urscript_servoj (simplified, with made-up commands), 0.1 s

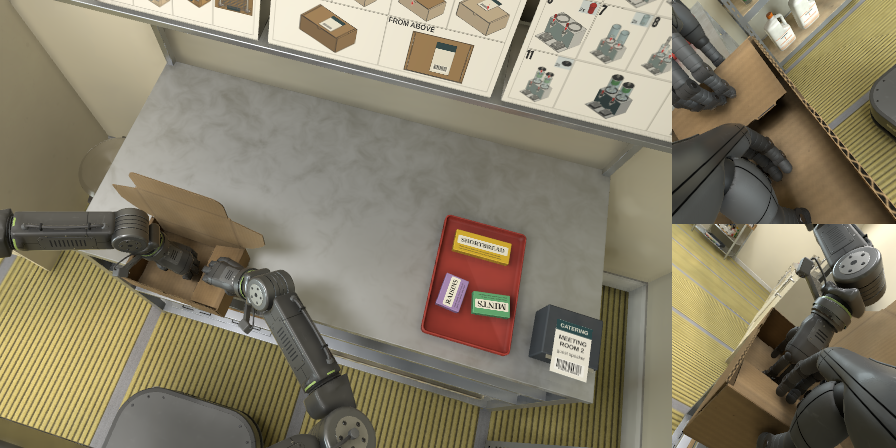R joints 45 49 -62 103 94 -47 -46, 463 -92 787, 5 23 -97, 18 96 23, 37, tips 13 15 104, 18 64 105, 4 65 105, -11 63 102, -23 65 92. L joints 74 26 -99 88 84 -56 -26, 475 35 742, -1 30 -95, -3 95 30, 35, tips 13 -15 105, 17 -63 105, 3 -64 105, -11 -64 102, -23 -65 91. Torso joints 651. Base. Camera 248 -393 1829, 38 9 -92, 28 -96 2
right: servoj([0.7773, 0.8479, -1.0843, 1.7920, 1.6447, -0.8277, -0.8082])
right: rq_move(138)
right: set_thumb([0.013, 0.015, 0.104])
right: set_index([0.018, 0.064, 0.105])
right: set_middle([0.004, 0.065, 0.105])
right: set_ring([-0.011, 0.063, 0.102])
right: set_little([-0.023, 0.065, 0.092])
left: servoj([1.2895, 0.4501, -1.7270, 1.5423, 1.4696, -0.9779, -0.4578])
left: rq_move(144)
left: set_thumb([0.013, -0.015, 0.105])
left: set_index([0.017, -0.063, 0.105])
left: set_middle([0.003, -0.064, 0.105])
left: set_ring([-0.011, -0.064, 0.102])
left: set_little([-0.023, -0.065, 0.091])
set_torso([0.651])
set_base([0.000, 0.000, 0.0000])

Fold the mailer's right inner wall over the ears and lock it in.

right: servoj([0.8480, 0.8084, -1.1477, 1.7866, 1.5061, -0.9020, -0.6589])
right: rq_move(141)
right: set_thumb([0.013, 0.016, 0.104])
right: set_index([0.018, 0.065, 0.105])
right: set_middle([0.003, 0.064, 0.105])
right: set_ring([-0.010, 0.063, 0.102])
left: servoj([1.2808, 0.4398, -1.7386, 1.5255, 1.4587, -0.9767, -0.4583])
left: rq_move(108)
left: set_index([0.019, -0.084, 0.105])
left: set_ring([-0.010, -0.063, 0.102])
set_torso([0.650])
set_base([0.000, 0.000, -0.0001])
